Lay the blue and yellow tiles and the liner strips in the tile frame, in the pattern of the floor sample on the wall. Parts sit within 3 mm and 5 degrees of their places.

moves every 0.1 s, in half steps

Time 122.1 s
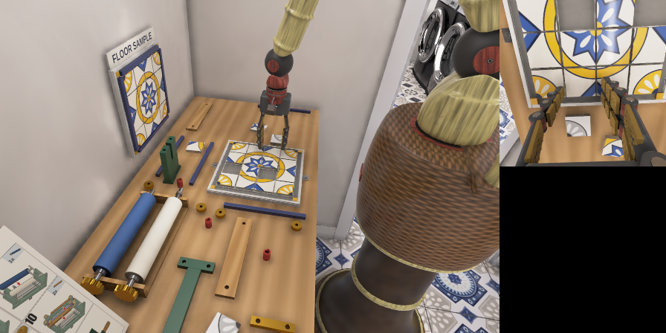C539 R518647471500600500402500519062e556482451

R484490587500510500500
R481496597500512500500
R482498600500512500500
R483502598502512501500
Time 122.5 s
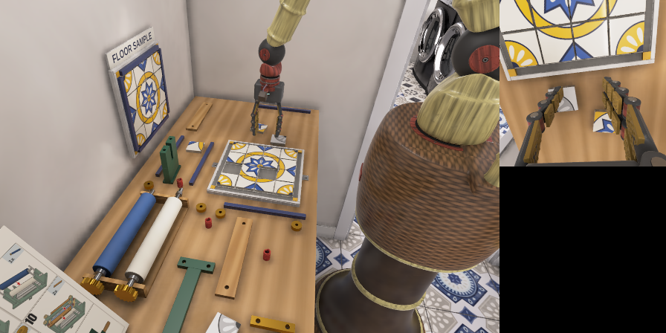C539 R514646492500600499404501528066e557486462

R481506597502512501500
R483510589502510501500
R486510577502508501500
R491514553502506501500
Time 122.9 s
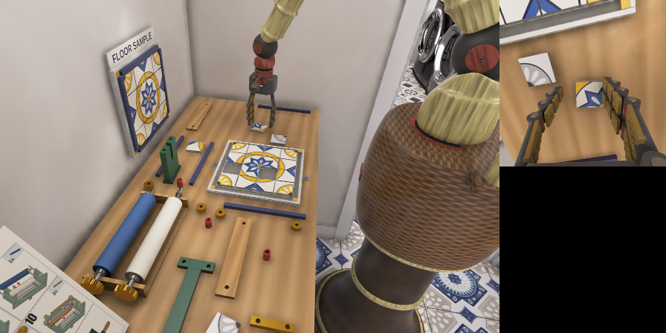C539 R510648510500600499406500534066e556494472

R495512531502504501500
R498506508
R500498500
hold
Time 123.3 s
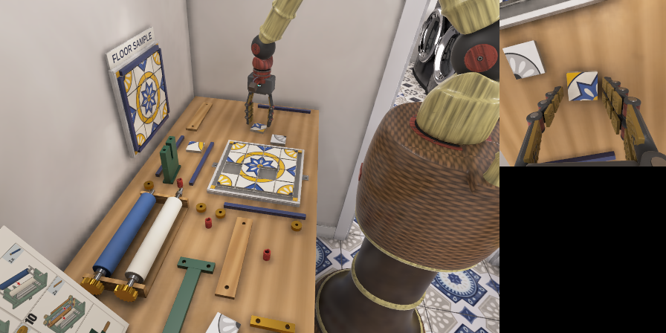C539 R509650516500600499407500537066e556497474

hold
hold
hold
R500498496
hold
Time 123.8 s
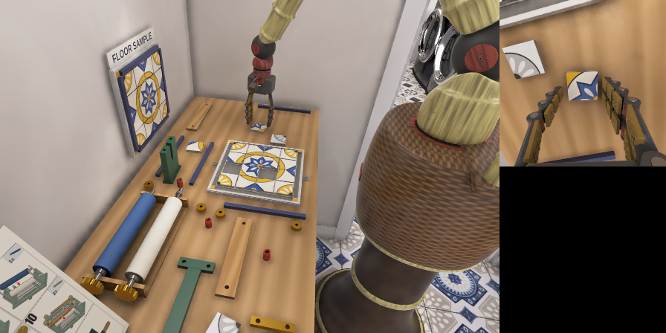C539 R509650516500600500407500537066e556497474

hold
Re491500505
hold
hold
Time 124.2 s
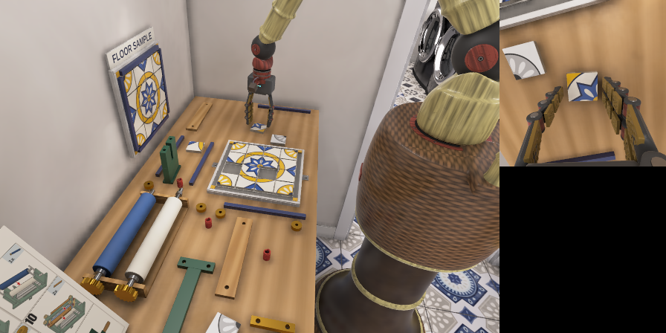C539 R509650516500600500407500537066e555496474

R500504496
R500512496
R502516496
R501512498
